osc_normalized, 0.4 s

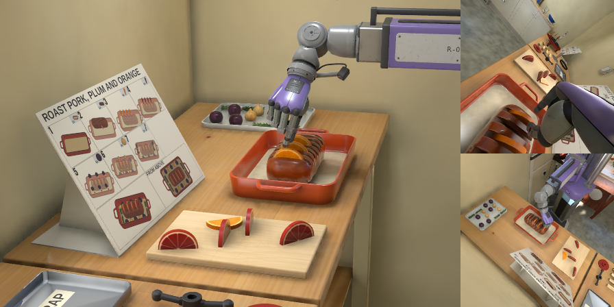R 539 271 115, 18 4 -98, -20 98 1, 6, tips 15 29 122, 15 66 123, 6 36 85, -8 30 74, -18 31 66. Base. Camera -222 1684 648, 51 -79 -33, -84 -54 -2

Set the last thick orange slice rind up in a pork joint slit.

[-0.004, 0.031, 0.038, -0.002, 0.001, -0.028, 0.91, 0.002, 0.023, -0.007, 0.000, -0.019, -0.006, 0.000, 0.002, 0.001, 0.000, 0.003, 0.006, -0.005, 0.008, 0.016, 0.000, 0.000, 0.000]
